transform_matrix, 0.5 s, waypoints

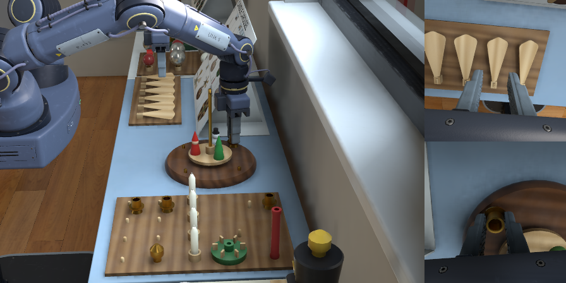R 570 -88 47, 0 0 -100, 20 -98 0, 22. L 394 185 124, 0 0 -100, 0 -100 0, 30. Base. Camera 442 -1519 743, 5 90 -44, 100 -6 -1
right matrix: 0.979 0.202 0.000 0.570 0.202 -0.979 -0.003 -0.088 -0.001 0.003 -1.000 0.047; gripper: 0.022
left matrix: 1.000 0.000 -0.002 0.394 0.000 -1.000 0.001 0.185 -0.002 -0.001 -1.000 0.124; gripper: 0.030
base: 0.000 0.000 0.000

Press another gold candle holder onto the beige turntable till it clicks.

right matrix: 0.979 0.202 0.000 0.570 0.202 -0.979 -0.002 -0.091 -0.001 0.002 -1.000 0.058; gripper: 0.038
